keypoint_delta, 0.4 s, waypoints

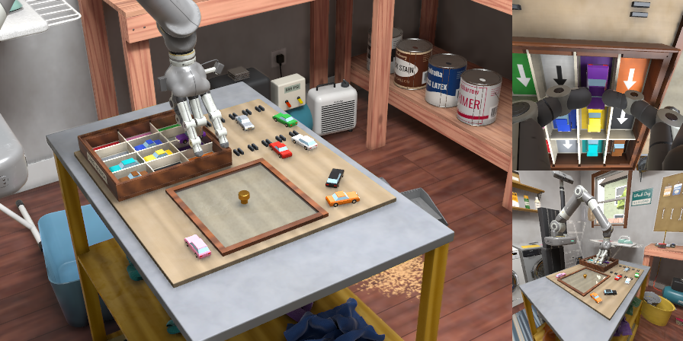R -188 833 1548, 2 100 -3, 50 -3 -86, 12, tips 0 -20 158, 30 118 162, 0 16 160, -30 106 171. Base. Camera 914, -2 52 85, 100 4 0

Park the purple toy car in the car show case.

R499506499507501490495501511t500503499i500500500m500496498r500505496 B500500500
